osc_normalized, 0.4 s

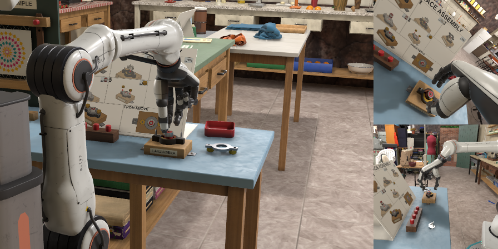R 564 104 892, 0 -1 -100, 96 28 -1, 59, tips 21 26 177, 34 106 178, 9 106 178, -14 57 94, -31 56 84. Base. Camera -699 -725 1334, 82 50 -29, 53 -85 3

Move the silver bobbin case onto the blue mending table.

[0.002, -0.004, -0.085, 0.000, 0.000, 0.000, 0.37, -0.001, 0.044, 0.000, 0.000, -0.044, 0.000, 0.000, -0.031, 0.000, 0.000, 0.000, 0.000, 0.000, 0.000, 0.000, 0.000, 0.000, 0.000]
